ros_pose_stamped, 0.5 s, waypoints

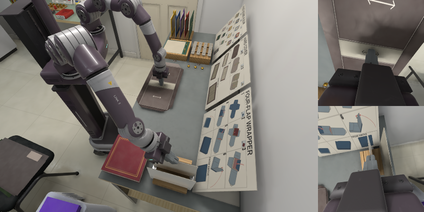R 525 -582 1000, 60 -16 -78, -27 -96 -1, 1. L 470 -4 834, 3 0 -100, -96 27 -3, 0. Base. Camera 495 -797 1604, -4 61 -79, 100 2 -3
right_pose: {position: {x: 0.5250, y: -0.5821, z: 1.0005}, orientation: {x: 0.935, y: -0.129, z: 0.327, w: 0.040}}
right_gripper: {position: 0.0009}
left_pose: {position: {x: 0.4698, y: -0.0038, z: 0.8345}, orientation: {x: -0.603, y: 0.797, z: -0.012, w: 0.012}}
left_gripper: {position: 0.0000}
base: {forward: 0.0000, left: 0.0000, turn_left: 0.000}

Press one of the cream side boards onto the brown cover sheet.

right_pose: {position: {x: 0.5319, y: -0.5653, z: 1.0487}, orientation: {x: 0.934, y: -0.142, z: 0.328, w: 0.003}}
right_gripper: {position: 0.0000}
left_pose: {position: {x: 0.4723, y: 0.0090, z: 0.8732}, orientation: {x: -0.607, y: 0.795, z: -0.009, w: 0.011}}
left_gripper: {position: 0.0150}
base: {forward: 0.0000, left: 0.0001, turn_left: 0.000}
